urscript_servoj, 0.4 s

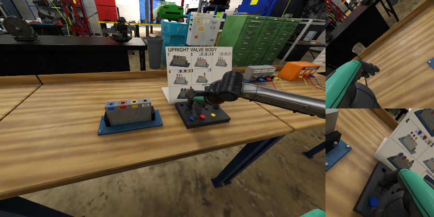R joints 108 79 -95 128 -118 68 -124, 495 -260 55, -1 -1 -100, 100 -1 -1, 33, tips 14 23 125, 24 70 125, 7 70 125, -10 40 66, -21 39 59. L joints 116 70 -61 109 85 -99 36, 482 303 299, 0 0 -100, -100 0 0, 96, tips 15 12 123, 21 -106 124, 4 -106 125, -13 -107 122, -28 -104 102. Torso joints 181. Base. Head -15 28. Camera 178 -24 386, 74 -23 -63, -25 -97 5
servoj([1.8850, 1.3742, -1.6582, 2.2334, -2.0632, 1.1809, -2.1673]) # right
rq_move(169) # right
set_thumb([0.014, 0.023, 0.125]) # right
set_index([0.024, 0.070, 0.125]) # right
set_middle([0.007, 0.070, 0.125]) # right
set_ring([-0.010, 0.040, 0.066]) # right
set_little([-0.021, 0.039, 0.059]) # right
servoj([2.0252, 1.2239, -1.0702, 1.8991, 1.4855, -1.7313, 0.6357]) # left
rq_move(0) # left
set_thumb([0.015, 0.012, 0.123]) # left
set_index([0.021, -0.106, 0.124]) # left
set_middle([0.004, -0.106, 0.125]) # left
set_ring([-0.013, -0.107, 0.122]) # left
set_little([-0.028, -0.104, 0.102]) # left
set_torso([0.181])
set_base([0.000, 0.000, 0.0000])
set_head([-0.2622, 0.4887])

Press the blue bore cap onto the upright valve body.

servoj([1.8584, 1.3770, -1.6713, 2.2366, -2.1004, 1.1573, -2.1506]) # right
set_thumb([0.015, 0.023, 0.125]) # right
set_ring([-0.010, 0.041, 0.066]) # right
set_little([-0.021, 0.039, 0.060]) # right
set_base([0.000, 0.000, -0.0006])
